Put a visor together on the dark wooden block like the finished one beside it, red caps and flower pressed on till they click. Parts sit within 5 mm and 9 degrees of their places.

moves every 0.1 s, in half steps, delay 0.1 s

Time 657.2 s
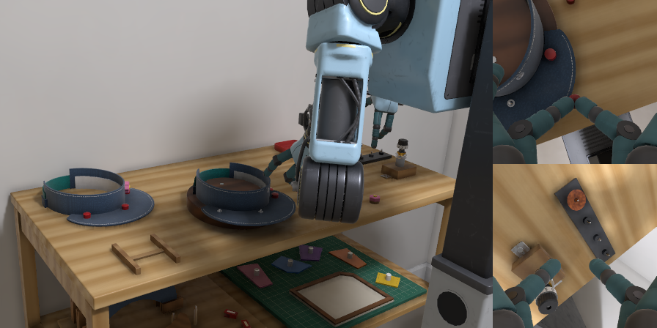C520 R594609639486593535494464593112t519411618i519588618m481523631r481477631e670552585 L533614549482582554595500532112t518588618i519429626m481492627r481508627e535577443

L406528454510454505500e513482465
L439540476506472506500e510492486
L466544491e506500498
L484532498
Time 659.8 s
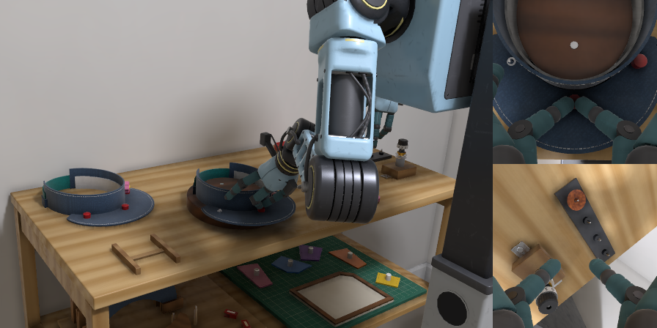C520 R594609639486593535494464593112t519411618i519588618m481523631r481477631e669552585 L514623542463578551581500559112t518588618i519429626m481492627r481508627e537574438

L499510498
L499512498
L499514498
L499518498i500494498
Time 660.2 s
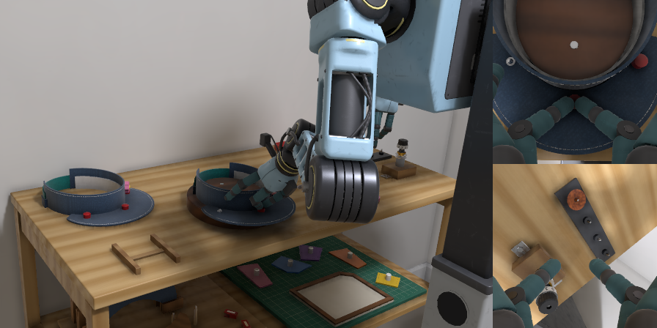C520 R595609639486593535494464593112t519411618i519588618m481523631r481477631e669552585 L514623542463578551581500559112t518588618i519429626m481492627r481508627e537574438

L499522498
L498522497
L498524497i500495498
L498524497i500495498
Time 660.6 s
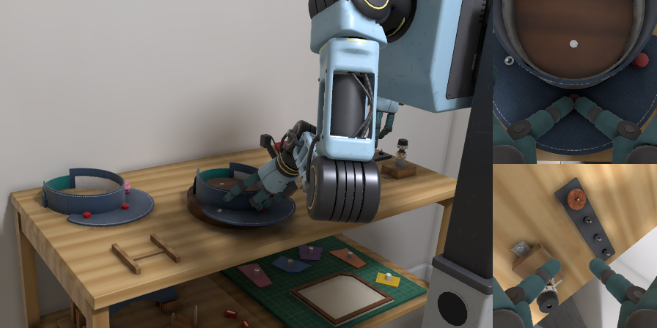C520 R595609639486593535494464593112t519411618i519588618m481523631r481477631e669552585 L514624542463578551581500559112t518588618i519424625m481491627r481508627e538574438

L499526498i500495498
L499528498
L498530497
L498532497
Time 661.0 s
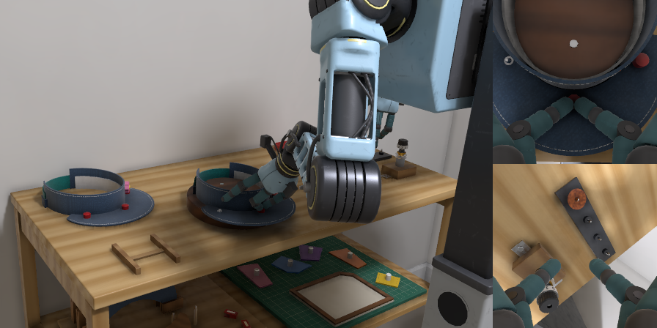C520 R595609639486593535494464593112t519411618i519588618m481523631r481477631e669552585 L514624542463577551581500559112t518588618i519419623m481491626r481507626e538574438

L497502499
R496500501
hold
hold
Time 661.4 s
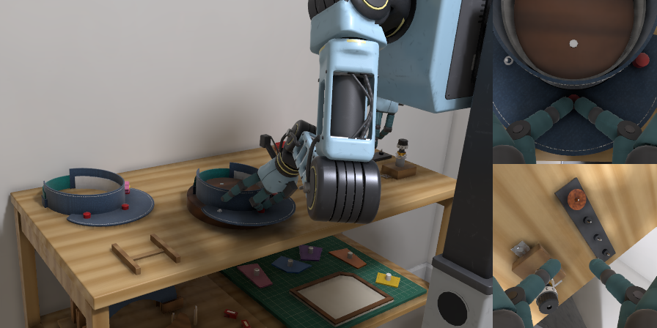C520 R594609639486593535494464593112t519411618i519588618m481523631r481477631e669552585 L514624542463578550581500559112t518588618i519418622m481491626r481508626e538575438

hold
hold
L498500497
hold
hold
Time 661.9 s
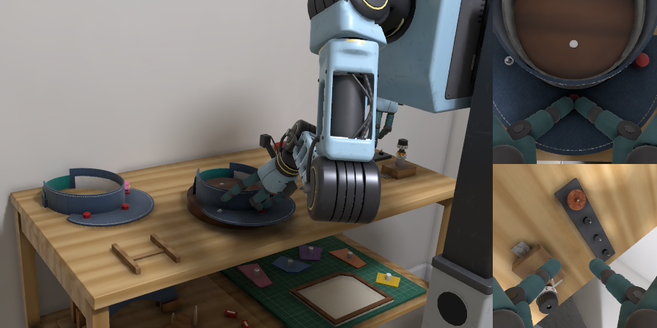C520 R594609639486593535494464593112t519411618i519588618m481523631r481477631e669552585 L514624542463578551581500559112t518588618i519418622m481491627r481508627e538575438

L499500498i500495497
hold
Li500495497
Li500497498
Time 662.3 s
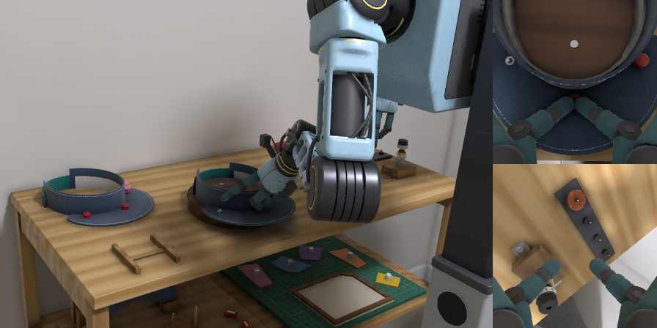C520 R594609639486593535494464593112t519411618i519588618m481523631r481477631e669552585 L514624542463578551581500559112t518588618i519415621m481492627r481508627e538574438

hold
Li500499499m500498499r500503500
Lm500493498r500508499
Lr500507498
L501500497m500493498r500507498
Lm500488501r500512501
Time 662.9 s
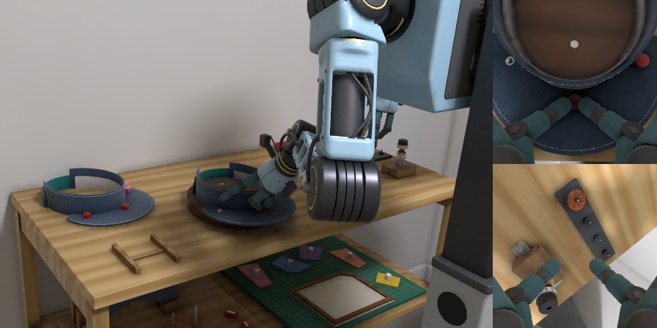C520 R594609639486593535494464593112t519411618i519588618m481523631r481477631e669552585 L513624542463578551581500559112t518588618i519412618m481488625r481513626e538574438

Lm500491504r500510504
Lm500496503r500504503
Lm500500503r500500503
L499500498m500500503r500500503
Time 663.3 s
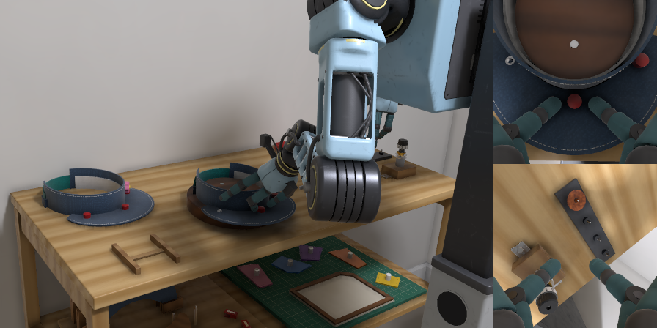C520 R594609639486593535494464593112t519411618i519588618m481523631r481477631e669552585 L514624542463578551581500559112t518588618i519412618m481478628r481523628e538574438

Lm500499503
hold
hold
L503480493
L505458492
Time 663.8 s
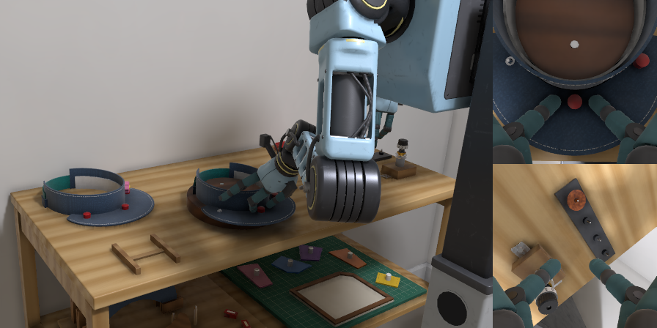C520 R594609639486593535494464593112t519411618i519588618m481523631r481477631e669552585 L513624542463578551581500559112t518588618i519412618m481478631r481523631e538574438

L505428492e497496492
L504410502497504499500e488504508
L507416541487522499500e466526558
L513434582473542499500e445544617
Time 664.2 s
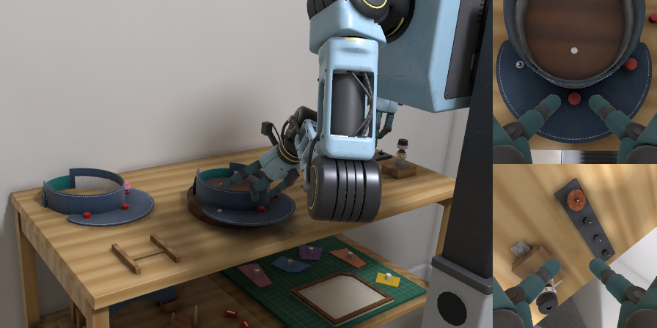C520 R594609639486593535494464593112t519411618i519588618m481523631r481477631e669552585 L514615541463578551581500559112t518588618i519412618m481478631r481523631e538574437

L518460622465564497500
L520480644460580497500
L523490657462590494500
L524496661467594493500
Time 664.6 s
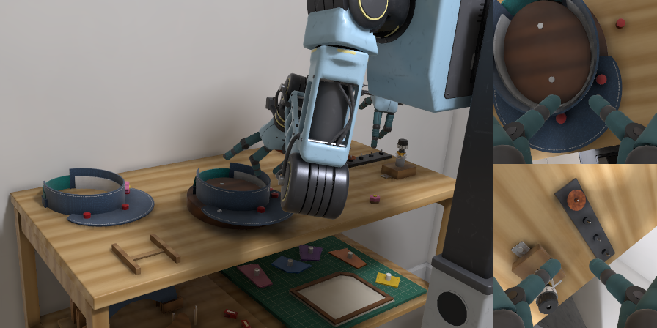C520 R594609639486593535494464593112t519411618i519588618m481523631r481477631e669552585 L517608557477586545594507534112t518588618i519412618m481478631r481523631e529581458

L524498661473596489500
L522506655480594487500
L517534625487576487500
L512566588493554490500
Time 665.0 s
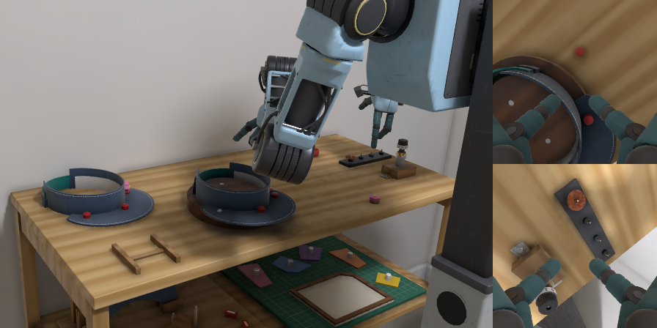C520 R594609639486593535494464593112t519411618i519588618m481523631r481477631e670551585 L521608582501594535598505483112t518588618i519412618m481478631r481523631e520577489

L507594548500530493500
L503606519
L502598503
L501582497
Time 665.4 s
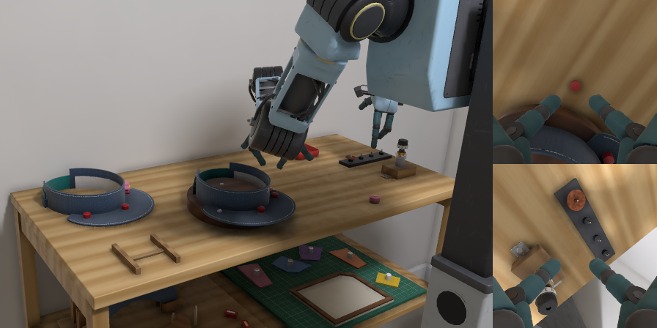C520 R594609639486593535494464593112t519411618i519588618m481523631r481477631e670551584 L524620594513595530592500460112t518588618i519412618m481478631r481523631e519573500

L499554496
L499530496
L499512496500500500500
hold
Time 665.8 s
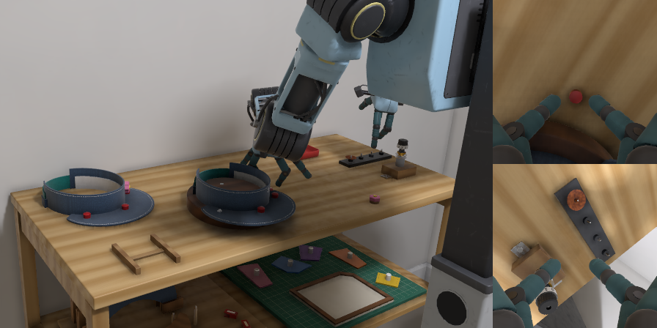C520 R594609639486593535494464593112t519411618i519588618m481523631r481477631e670551584 L524630594514594530591500459112t518588618i519412618m481478631r481523631e521573500

hold
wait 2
L501502497
L502506496
L501508494
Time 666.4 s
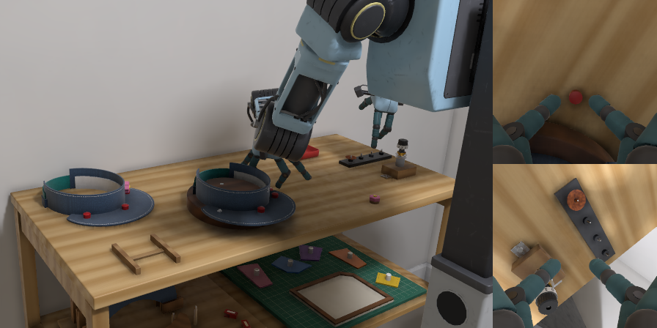C520 R594609639486593535494464593112t519411618i519588618m481523631r481477631e670551585 L524631594514594530591500459112t518588618i519412618m481478631r481523631e521573500

L501510494
L499510496
L499510498
L499510498
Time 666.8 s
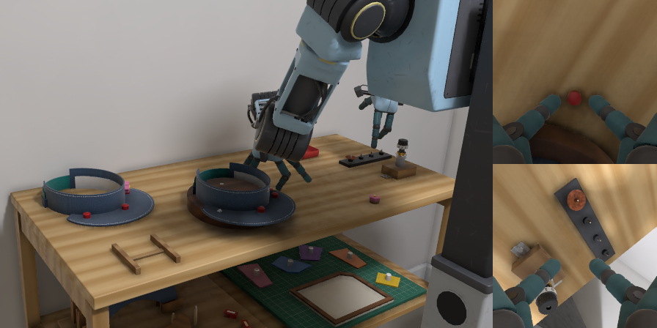C520 R594609639486593535494464593112t519411618i519588618m481523631r481477631e670551585 L524633593514594530591500459112t518588618i519412618m481478631r481523631e521573500

L499508498
L501510497
L501510497
L501498497
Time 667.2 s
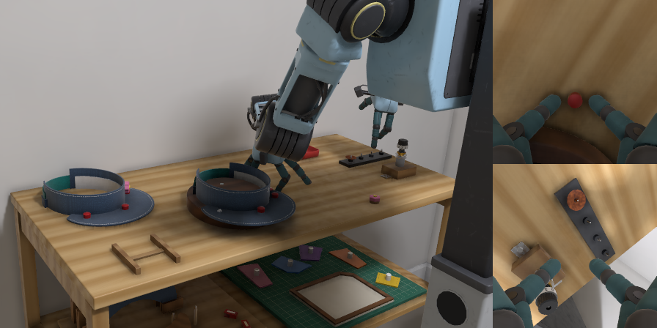C520 R594609639486593535494464593112t519411618i519588618m481523631r481477631e670551585 L524634593514594530591500459112t518588618i519412618m481478631r481523631e521573500

hold
Lm500500501
hold
hold
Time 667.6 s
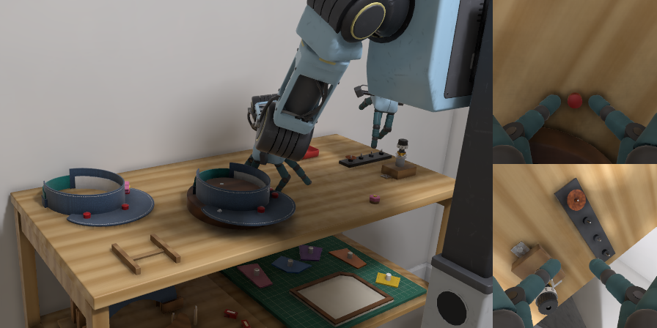C520 R594609639486593535494464593112t519411618i519588618m481523631r481477631e670551585 L524634594513594530591500459112t518588618i519412618m481478631r481522631e521573501

Lm500499501
Lm500499500
hold
L498496497m500499499
Lm500499498
Lm500500499
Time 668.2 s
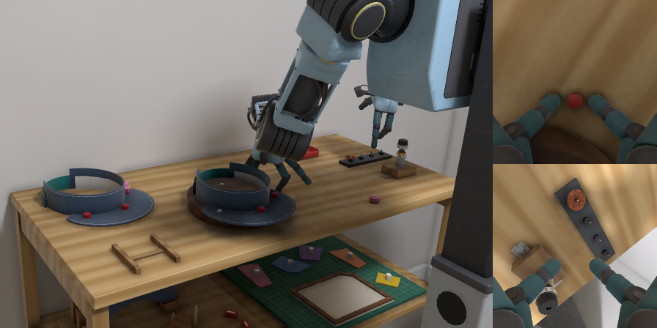C520 R594609639486593535494464593112t519411618i519588618m481523631r481477631e670551584 L524634593514594530591500459112t518588618i519412618m481477631r481522631e521573500

L501496497
Lm500501501
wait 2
L501500497
L499502498
hold
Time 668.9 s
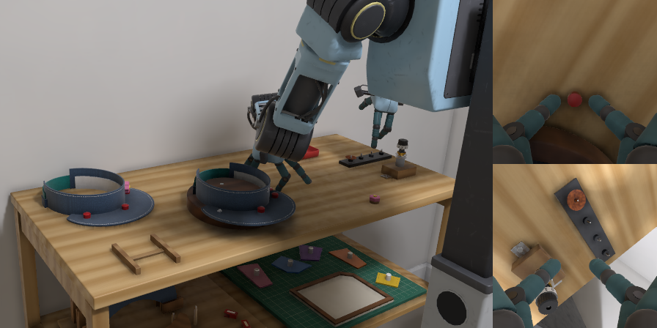C520 R594609639486593535494464593112t519411618i519588618m481523631r481477631e670551584 L524633593514594530591500459112t518588618i519412618m481478631r481522631e521573500

hold
L501500497
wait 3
Lm500508500r500492500
Lm500517494r500483494
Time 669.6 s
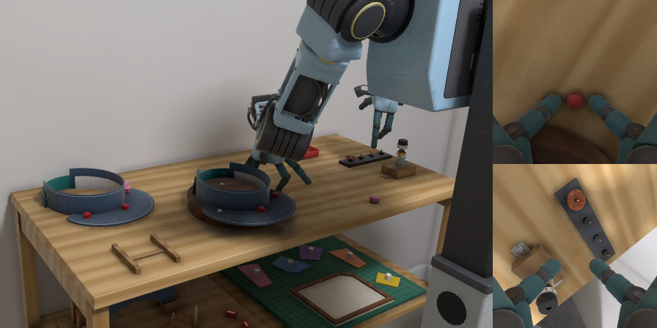C520 R594609639486593535494464593112t519411618i519588618m481523631r481477631e670551584 L524634593514594530591500459112t518588618i519412618m481478631r481522631e521573500

Lm500517494r500483494
Lm500517493r500484493
Lm500516492r500484492
Lm500515491r500485491
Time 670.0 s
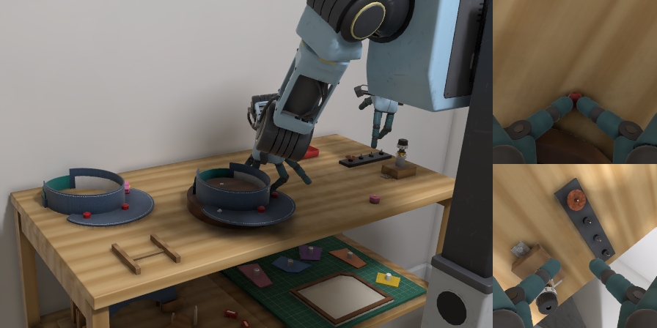C520 R594609639486593535494464593112t519411618i519588618m481523631r481477631e670551585 L524634593514594530591500459112t518588618i519412618m481492627r481509627e521573500

hold
Lr500485492
Lm500515492
hold
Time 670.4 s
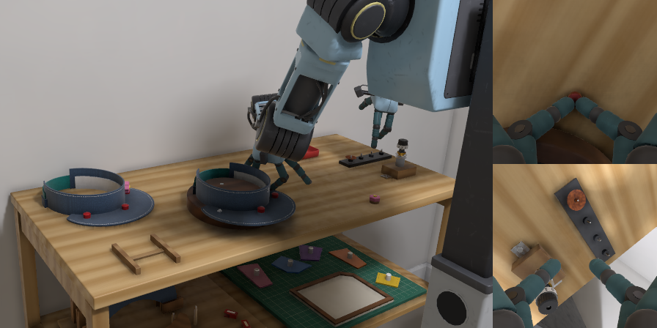C520 R594609639486593535494464593112t519411618i519588618m481523631r481477631e670551585 L524634593514594530591500459112t518588618i519412618m481492627r481509627e521573500

hold
L499478498
L499452498
L499422498
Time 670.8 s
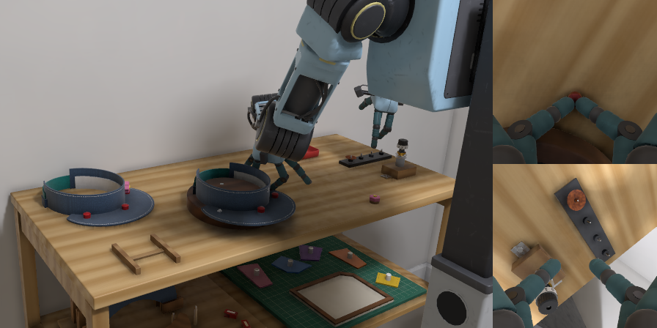C520 R594609639486593535494464593112t519411618i519588618m481523631r481477631e670551584 L524633593514594530591500459112t518588618i519412618m481492627r481509627e521573500

L499402496
L499390496
L494388487
L476404456
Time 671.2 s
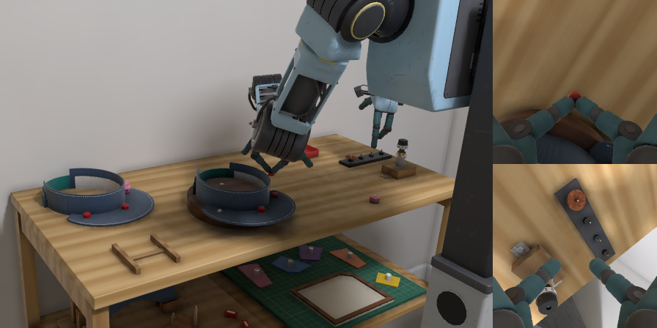C520 R594609639486593535494464593112t519411618i519588618m481523631r481477631e670551584 L524620593513594530591500460112t518588618i519412618m481492627r481509627e520573500

L455428417498498501500
L436456380
L423478357
L417490347
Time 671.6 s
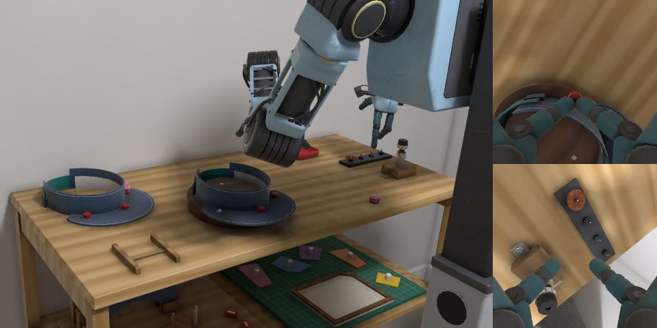C520 R594609639486593534494465593112t519411618i519588618m481523631r481477631e670551585 L518607584513594530592500460112t518588618i519412618m481492627r481509627e515575492

L416496342
L416498342498498501500e465490355
L416502345e473478355
L425518360
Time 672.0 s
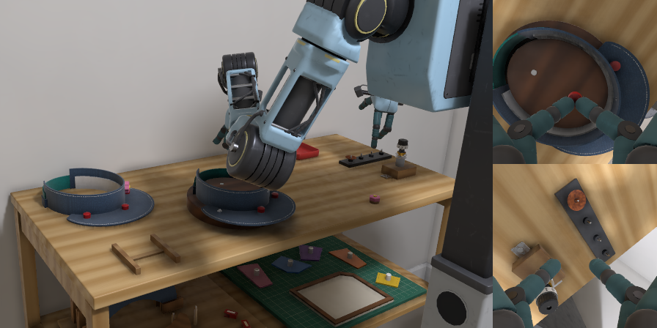C520 R594609639486593535494464593112t519411618i519588618m481523631r481477631e670551584 L505606560513594531592500461112t518588618i519412618m481492627r481509627e510576471

L436538384
L461558425
L480570463
L495568492
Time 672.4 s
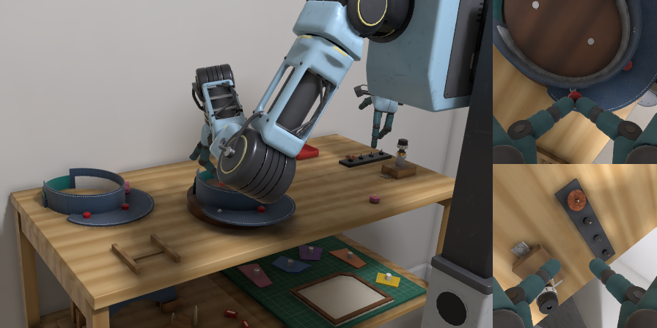C520 R594609639486593535494464593112t519411618i519588618m481523631r481477631e670551584 L494611542512594531592500462112t518588618i519412618m481492627r481509627e508573452

L502558503
L503538505
hold
L502508499
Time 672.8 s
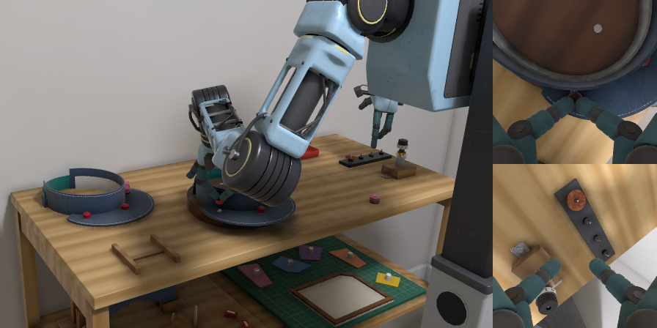C520 R594609639486593535494464593112t519411618i519588618m481523631r481477631e669551585 L494621541512595530592500461112t518588618i519412618m481492627r481509627e510573451

hold
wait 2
L502500499
L503502501
L503506501502500499500
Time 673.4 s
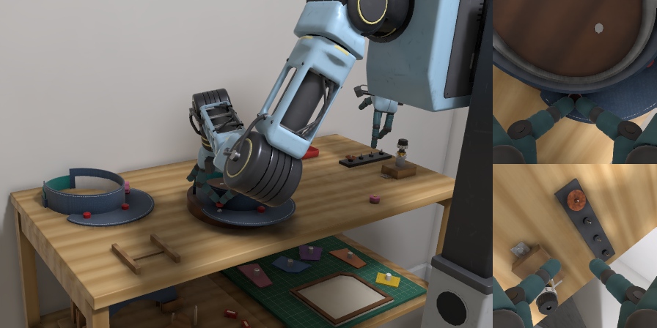C520 R594609639486593535494464593112t519411618i519588618m481523631r481477631e669551585 L494622541512595530592500462112t518588618i519412618m481492627r481509627e511573451

L501512502
L500514500
L501514497
L501510497
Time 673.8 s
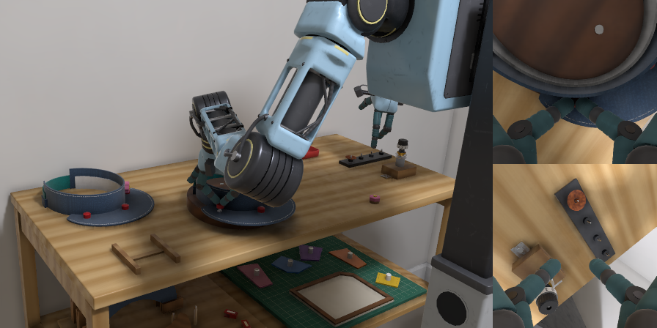C520 R594609639486593535494464593112t519411618i519588618m481523631r481477631e669551585 L494623542513594531592500461112t518588618i519412618m481492627r481509627e511574452

hold
hold
hold
hold
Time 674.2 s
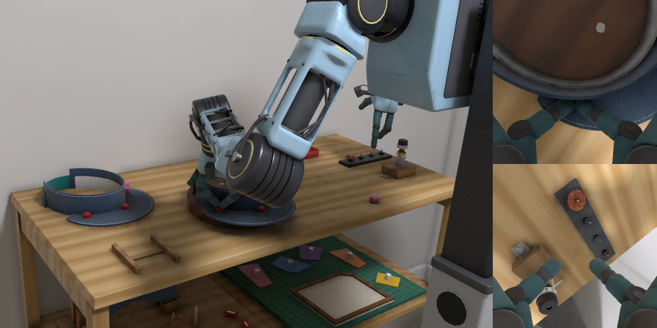C520 R594609639486593535494464593112t519411618i519588618m481523631r481477631e669551585 L494625542513594531592500462112t518588618i519412618m481492627r481509627e511574452

hold
L502504499
L502508499
L502510499
L502514499499498498500
L500518500
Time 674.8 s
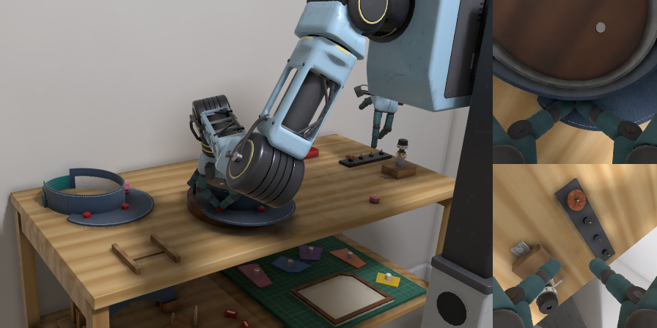C520 R594609639486593535494464593112t519411618i519588618m481523631r481477631e669551584 L494625542512594531592500462112t518588618i519412618m481492627r481508627e511574452

L499520498
L501520497
L501522497
L501524497
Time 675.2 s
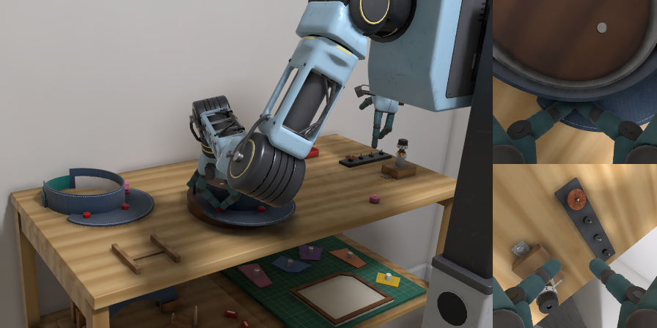C520 R595609639486593535494464593112t519411618i519588618m481523631r481477631e669551585 L494625542512595530593500462112t518588618i519412618m481492626r481509626e511574452

L501526497
L502526499
L502528499
hold
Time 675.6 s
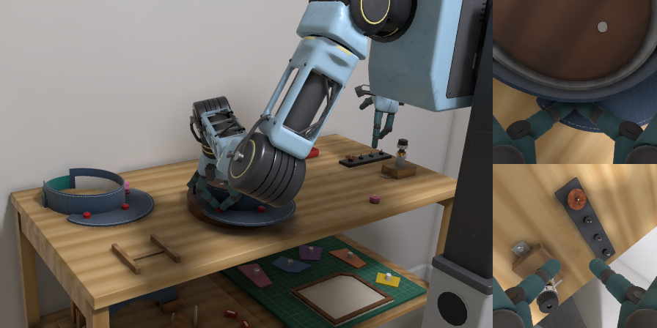C520 R595609639486593535494464593112t519411618i519588618m481523631r481477631e669552585 L494626542512595530593500462112t518588618i519412618m481492626r481509626e511574453

L501530497
L501532497
R496500501 L497502499500500500500
hold
L497502499501500497500
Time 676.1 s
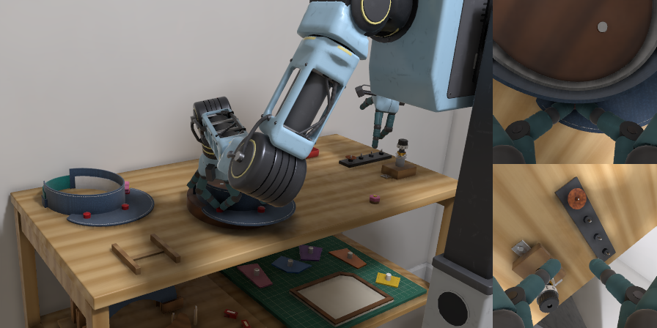C520 R595609639486593535494464593112t519411618i519588618m481523631r481477631e669552585 L494626542511595530593501462112t518588618i519412618m481492625r481509625e511574453

hold
hold
hold
L503502498
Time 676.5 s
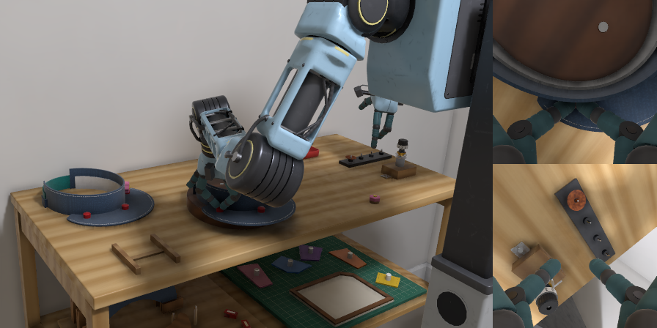C520 R594609639486593535494464593112t519411618i519588618m481523631r481477631e669552585 L494626542512595529593500462112t518588618i519412618m481493626r481509626e511574453

L503500498
hold
hold
hold
